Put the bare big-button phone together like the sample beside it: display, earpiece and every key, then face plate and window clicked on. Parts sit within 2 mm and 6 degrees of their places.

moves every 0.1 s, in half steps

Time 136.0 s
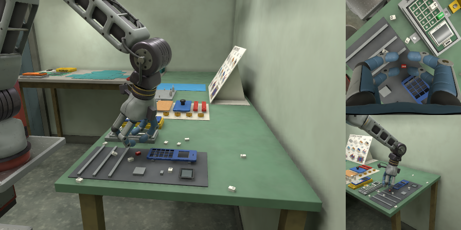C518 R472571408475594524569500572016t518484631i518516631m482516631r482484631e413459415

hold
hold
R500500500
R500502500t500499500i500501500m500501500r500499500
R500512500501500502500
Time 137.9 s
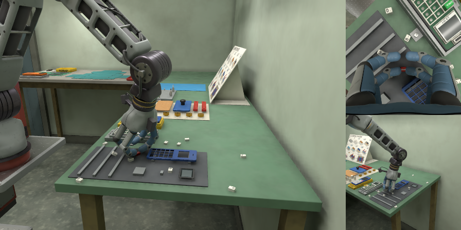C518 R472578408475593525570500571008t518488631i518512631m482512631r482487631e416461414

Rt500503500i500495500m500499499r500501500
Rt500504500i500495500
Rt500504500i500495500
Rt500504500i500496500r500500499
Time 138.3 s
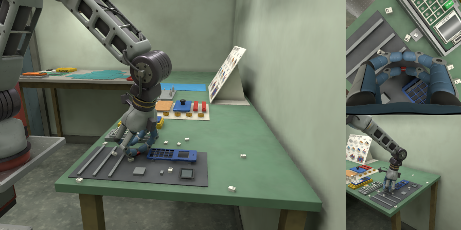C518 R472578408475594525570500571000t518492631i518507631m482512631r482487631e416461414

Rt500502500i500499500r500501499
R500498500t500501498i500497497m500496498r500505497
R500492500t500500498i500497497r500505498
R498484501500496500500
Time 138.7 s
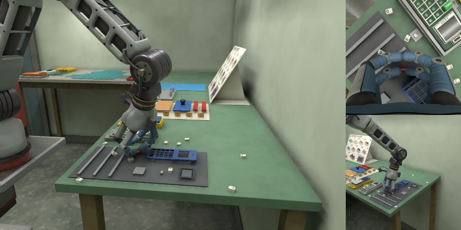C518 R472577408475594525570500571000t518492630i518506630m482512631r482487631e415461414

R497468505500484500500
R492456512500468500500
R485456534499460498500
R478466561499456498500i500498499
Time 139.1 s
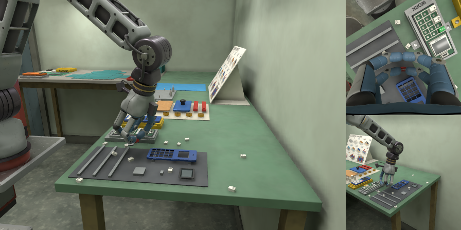C518 R470568413471594518552500585000t518492630i518506630m482512631r482487631e412458418

R473482579500456500500
R471494580501456502500
R476500571500456500500
R480504554500458500500
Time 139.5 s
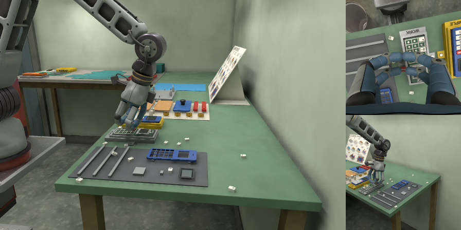C518 R465567427467594509526500596000t518492630i518506630m482512631r482487631e407455427

R487510535500470500500
R493512517500484500500
R498508504500494500500
hold
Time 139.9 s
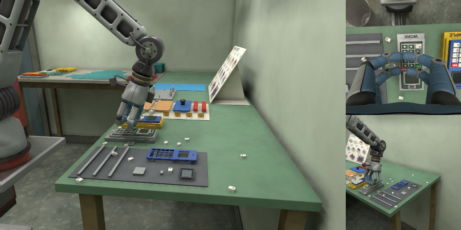C518 R463569431466594504511500599000t518492630i518506630m482512631r482487631e407455430

hold
hold
R500504506500498500500
R498510510
R498514507
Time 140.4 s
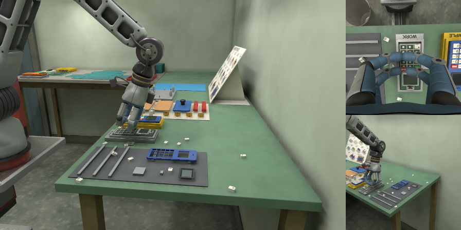C518 R463570432466594503510500599000t518492630i518506630m482512631r482487631e408455431

R498514501
R500512500
R500510500
hold
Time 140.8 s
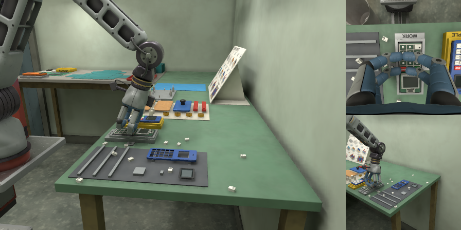C518 R462573432466594503511500599000t518492630i518506630m482512631r482487631e409456431

R500502500
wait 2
Ri500499499m500497498r500504498
Rt500497500i500504500m500500499r500501499
Rt500493501i500509501m500503500r500498500
Rt500492501i500510501m500504500r500497500
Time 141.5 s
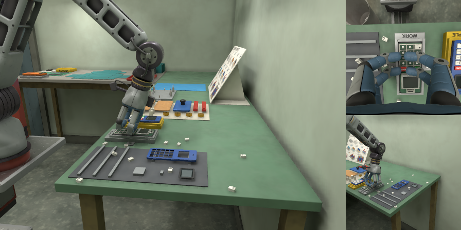C518 R463573432466594503511500599008t518487630i518511630m482513631r482487631e409456431

Rr500496500
Rt500498500
Ri500501500r500499500
hold
R500494500
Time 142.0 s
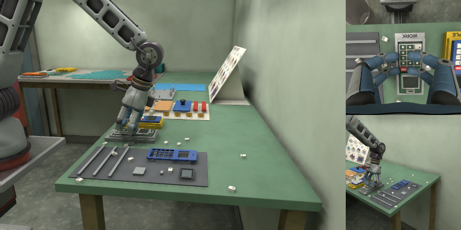C518 R463573432466594503511500599016t518484631i518516631m482516631r482484631e409456431

R502482499
R510476487500500503500
R521476466501502504500
R537482442502502506500
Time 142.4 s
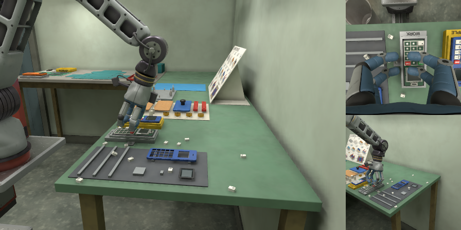C518 R465568428464593504511500599016t518484631i518516631m482516631r482484631e409456429

R550490423501502507500
R558498411
R559500407500500506500
R559498407500500506500
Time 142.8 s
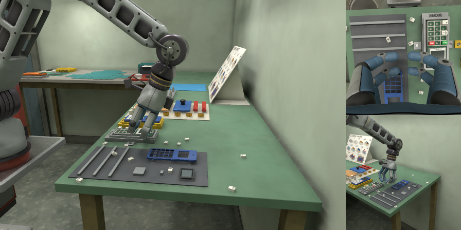C518 R477567410460591505512500599016t518484631i518516631m482516631r482484631e419463421

R559500407500502506500
R558500408500502506500
R558502411500500506500
R551506422500500506500
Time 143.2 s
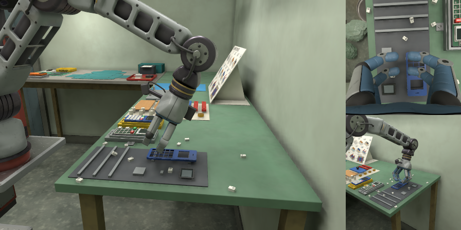C518 R490567391456590506513500599016t518484631i518516631m482516631r482484631e431474412

R540514436500502506500
R527522458
R514524480500500503500
R503516495
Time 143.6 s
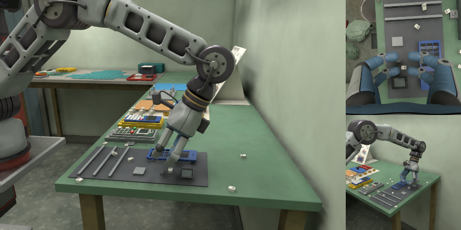C518 R494571383453588506514500599016t518484631i518516631m482516631r482484631e438483406

R500510500
R500502500
hold
hold
R500510500t500499500i500501500m500502500r500499500
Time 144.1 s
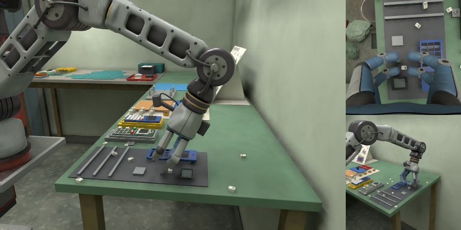C518 R494572383453588506514500599016t518484631i518516631m482516631r482484631e439484406

R500520500501500502500
R500522500m500501500
R500518500t500499500i500501500
R500514500
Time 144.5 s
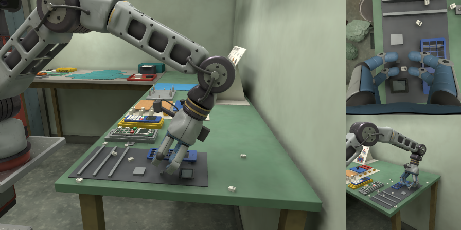C518 R494575383453588507514500599018t518483631i518517631m482517631r482483631e440486405

R500512500
hold
hold
hold
Rt500504500i500496500m500496500r500504500
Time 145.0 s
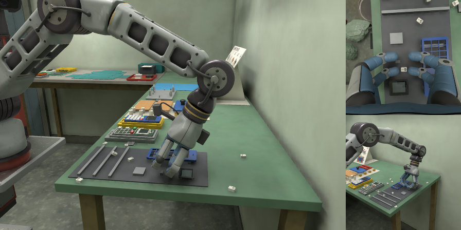C518 R494577383453588507514500599019t518483630i518517631m482517631r482483631e440486405

Rt500505500i500495500m500495500r500505500
Rt500505500i500495500m500495500r500506500
Rt500504500i500495500m500495500r500506500
Rt500503500i500495500m500495500r500506500
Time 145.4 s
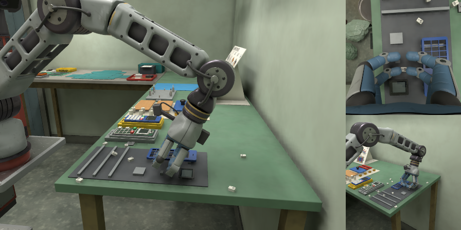C518 R494577383453588507514500599008t518488631i518512631m482513631r482488631e440486405

Rt500503500i500495500m500499499r500501499
Rt500503500i500495500
Rt500504500i500495499
Rt500504500i500496500
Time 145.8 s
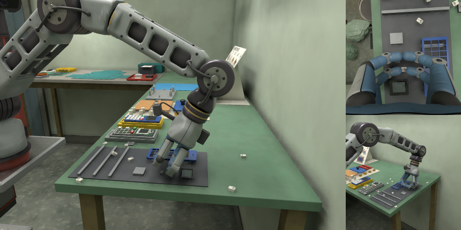C518 R494577383453588507514500599000t518492631i518506631m482513631r482488631e440486405

Rt500499500i500499499r500502499
R500496500t500500499i500497498m500496498r500504498
R500486500t500501498
R497470505t500503498i500495497m500494497r500506497
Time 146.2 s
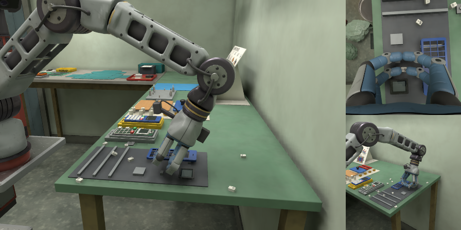C518 R494575383453588507514500599000t518492630i518505630m482513631r482488631e440486405

R490454513t500501499i500497498m500496498r500504498
R475452532
R454464560500498500500
R437480583
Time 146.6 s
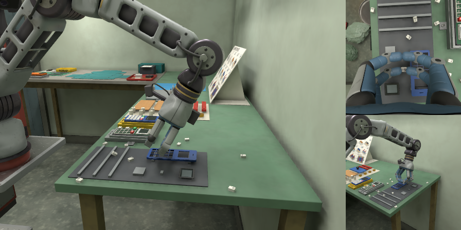C518 R489567390453588506513500599000t518492630i518505630m482513631r482488631e434477410

R428490594
R424498599
R424500602500498500500
R426500598
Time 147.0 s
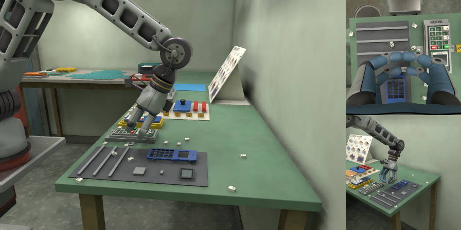C518 R474566410453588505512500599000t518492630i518505630m482513631r482488631e422464420

R429500595
R436500585502500499500
R445502571
R461506550
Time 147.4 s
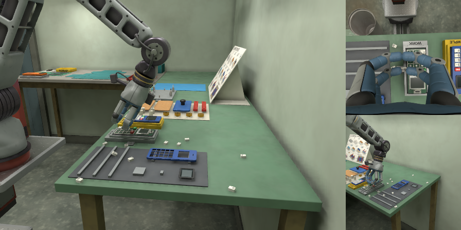C518 R460566428454589505511500599000t518492630i518505630m482513631r482488631e411457428

R478512530
R492510512
R498506504
R500500500500498500500
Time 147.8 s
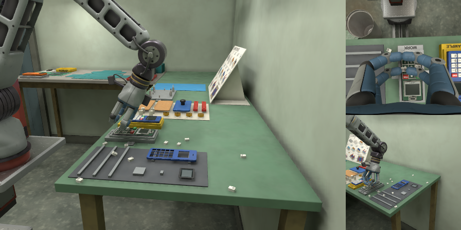C518 R457568432454588506512500599000t518492630i518505630m482513631r482488631e410456430

R500500500
hold
hold
R497502503500500497500
R495506507499500493500
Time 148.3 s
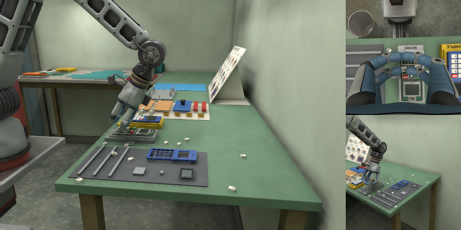C518 R457568432454589505511500599000t518492630i518505630m482513631r482488631e409456430

R495512507
R497516503
R500516500
R500510500
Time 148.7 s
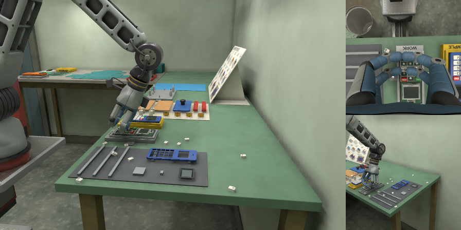C518 R456571433456590505511500599000t518492630i518505630m482513631r482488631e409456430

R500506500
hold
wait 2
Ri500499499
Rt500498500i500503500m500499499r500501499
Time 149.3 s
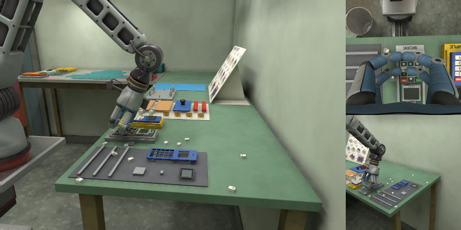C518 R456572433456590505511500599000t518492630i518505630m482513631r482488631e410456430

Rt500494500i500508500m500502499r500497499
Rt500493501i500510501m500503500r500496500
Rr500496500
Rt500497500i500505500
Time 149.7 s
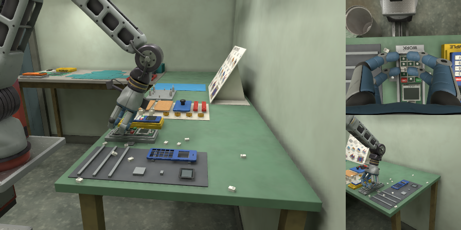C518 R456572433456590505511500599014t518485631i518515631m482515631r482485631e410456430

Rm500501500
hold
R500496500
R502484499500506500500
R513474491500518500500
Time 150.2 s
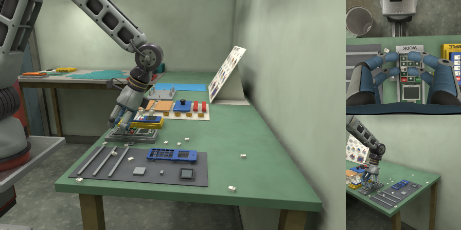C518 R456571433456590505512500599016t518484630i518516630m482516631r482484631e409456430

R533474474500540500500
R557484453500556500500
R580492434501564502500
R594498422501566502500
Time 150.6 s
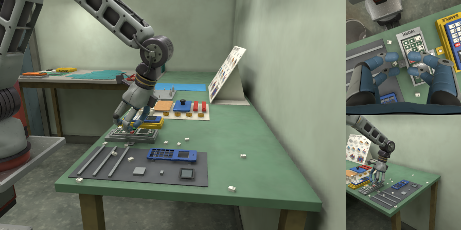C518 R465567426460590518541500591016t518484630i518516630m482516631r482484631e413459423

R599500415501566502500
R600500414500564500500
R603500414500564500500
R603500414502564499500
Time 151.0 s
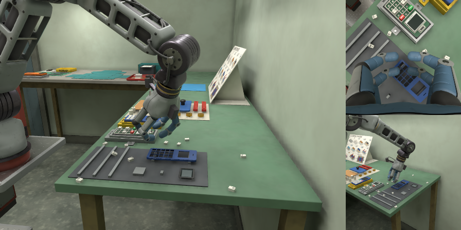C518 R486567410471589535578501563016t518484630i518516630m482516631r482484631e425469410

R603500411502564499500
R603500411502564499500
R603502411500566500500
R603502411500566500500
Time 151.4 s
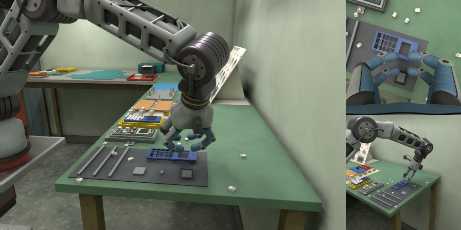C518 R508566392490589545598501521016t518484630i518516630m482516631r482484631e433482397

R602502413500564497500
R594504419500564497500
R579514435500566497500
R557524453500560497500
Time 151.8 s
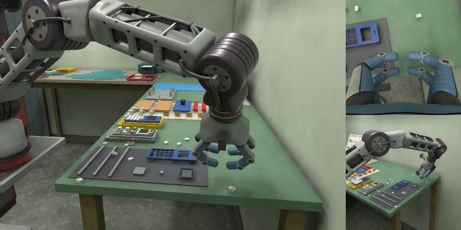C518 R531568372514589544595501469016t518484630i518516630m482516631r482484631e440495388

R532526475500542497500
R513522491500524497500
R503512500
R500504500
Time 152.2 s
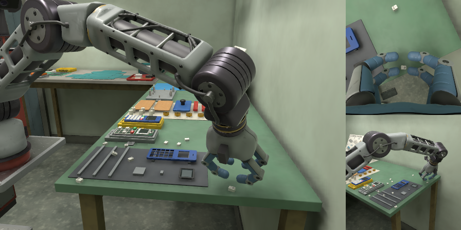C518 R535572369524588541587500450016t518484630i518516630m482516631r482484631e439495387

hold
R500500500
R500504500t500499500i500501500m500502500r500498500
R500512500501500502500
R500522500m500501500
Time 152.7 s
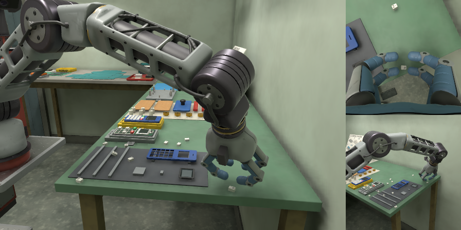C518 R535573369524588541587500450018t518483630i518517630m482517631r482483631e439496387

R500522500
R500518500
R500512500
R500510500
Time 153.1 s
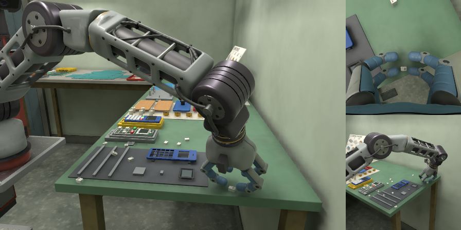C518 R535577369523588541587501450018t518483630i518517630m482517631r482482631e440497387

hold
hold
hold
Rt500503500i500497500m500497500r500503500
Rt500505500i500495500m500495500r500505500
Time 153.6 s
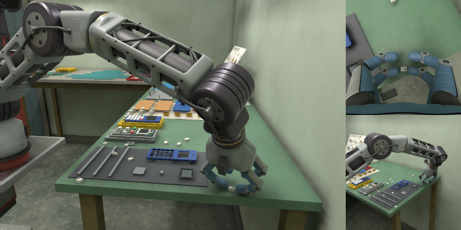C518 R535578369523588541587501450018t518483630i518517630m482517631r482482631e440498386

Rt500505500m500495500r500505500
Rt500504500i500495500m500495500r500505500
Rt500503500i500495500m500495500r500505500
Rt500503500i500495500m500495500r500505500
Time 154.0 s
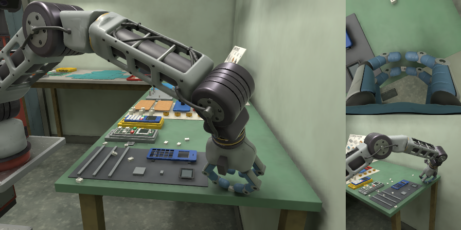C518 R535578369523588541587501450005t518489630i518511631m482512631r482488631e440498386

Rt500503500i500495500m500500499r500500499
Rt500504500i500495500
Rt500504500
Rt500502500i500499500m500499499r500501499
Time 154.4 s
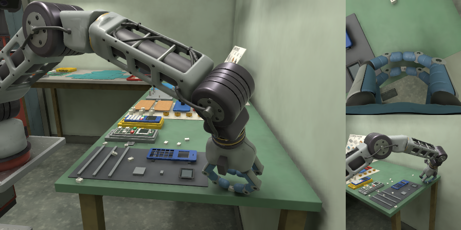C518 R535578369523588541587501450000t518493631i518506631m482512631r482487631e440498386

R500496500t500500498i500497497m500496498r500504498
R500488500t500500498i500497497
R497474503500492500500t500501498i500496497m500495498r500505498
R488456510500470500500t500502499i500497499
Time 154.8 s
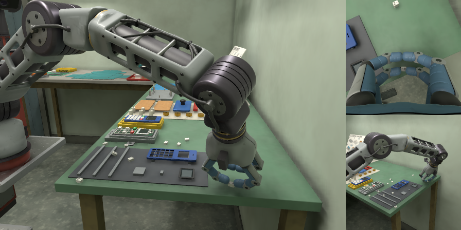C518 R535574369521588542589501454000t518492630i518505630m482512631r482488631e440497387

R468448525500450500500
R441458548500442500500
R418472568500440500500
R405486579500440500500
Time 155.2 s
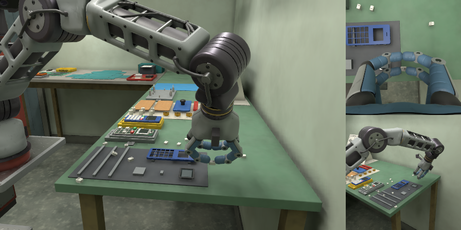C518 R523567378506588547599500488000t518493630i518505630m482512631r482488631e437490391

R399496585500440503500
R394500586500440503500
R396502584500440503500
R396500584500440500500
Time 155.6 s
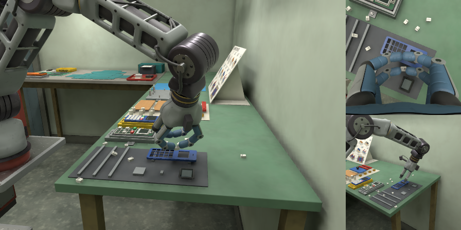C518 R501566395486588545595500530000t518493630i518505630m482512631r482488631e429476401

R397500583500440500500
R396500582498440501500
R398502580500440503500
R399500582500440503500
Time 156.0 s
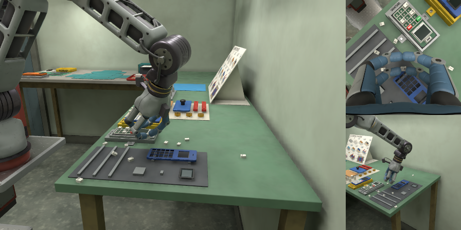C518 R477566414467588533570500571000t518493630i518505630m482512631r482488631e420464413

R399500579500440500500
R402500576500440500500t500501500
R411500569500440500500
R428502557500440503500t500501499
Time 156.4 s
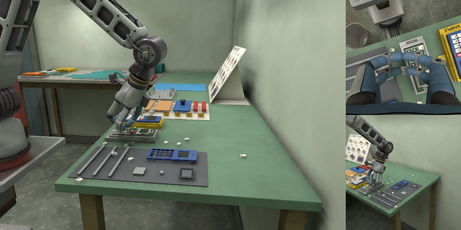C518 R459566427457589518539500592000t518492630i518505630m482512631r482488631e409456425

R447504540500448503500
R469510522500464500500
R485510510500480500500
R495508504
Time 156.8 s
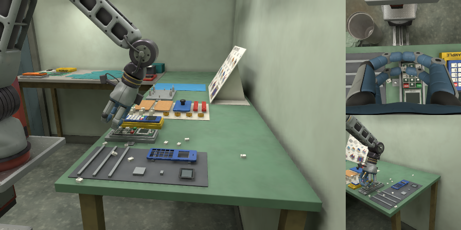C518 R451568432453588505511501599000t518492630i518505630m482512631r482488631e405454430

hold
R500500500500500500500
R500500500
R498502501
R497506505
R498510507
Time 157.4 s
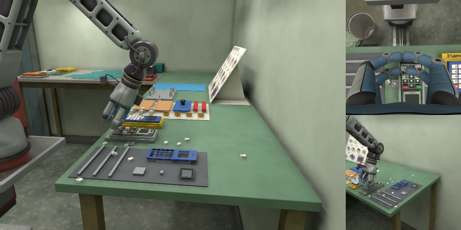C518 R450569433453588504511501599000t518492630i518505630m482512631r482488631e406454431

R500512506501500502500
R501514502
R500512500
R500508500
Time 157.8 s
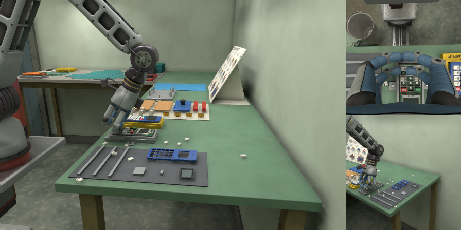C518 R450571434453588505511500599000t518492630i518505630m482512631r482488631e408455431

R500504500
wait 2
Ri500498499
Rt500498500i500503500m500498499r500502499
Rt500493500i500509500m500502499r500498499
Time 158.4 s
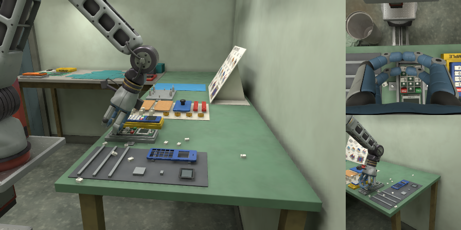C518 R450572434453588505511500599000t518491630i518507630m482512631r482488631e408455431

Rt500492501i500510501m500504500r500497500
Rr500496500
Ri500504500
Rm500501500r500499500
hold
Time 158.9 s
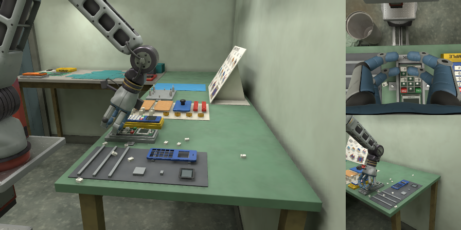C518 R450572434453588505511500599016t518484631i518515631m482516631r482484631e408455431

R500496500
R502484499
R513476497500504497500
R539476493499510496500
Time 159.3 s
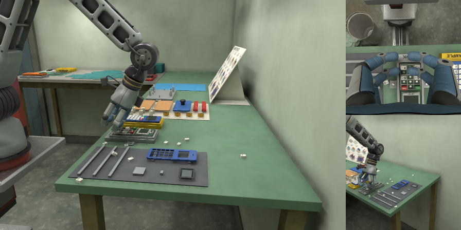C518 R451570434453588505511500599016t518484631i518516630m482516631r482484631e406454431

R566482488499514493500
R592492481499516493500
R607498477499516493500
R614502476498516494500
